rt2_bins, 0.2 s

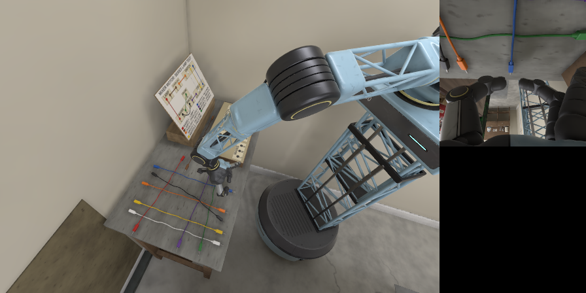R 613 -71 852, -41 17 -90, -50 -87 6, 22, tips 0 -24 158, 30 123 159, 0 21 160, -30 123 159. Base. Camera 820 333 1732, -20 -58 -79, -96 26 6

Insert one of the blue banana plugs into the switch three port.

0 127 129 118 128 128 126 218 128 128 128 128 128 128 128 128 128 128 128 128 128 128 128
